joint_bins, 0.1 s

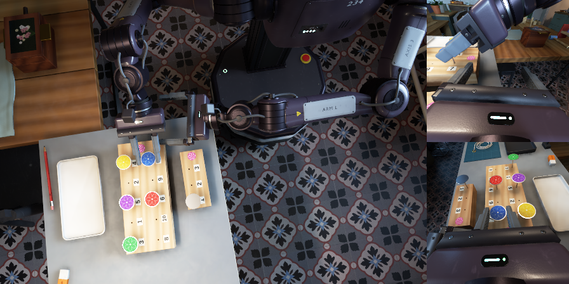R joints -48 38 79 133 -69 -7 -99, 374 -488 77, 82 -3 -57, -4 -100 0, 37. L joints 64 -17 -88 78 -19 -2 -118, 273 -439 52, -17 -95 -25, -98 18 -2, 110. Torso joints 536. Camera 531 -357 943, -19 4 -98, 17 99 1

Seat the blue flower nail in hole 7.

128 128 128 128 128 128 128 113 128 128 128 128 128 128 128 255 128
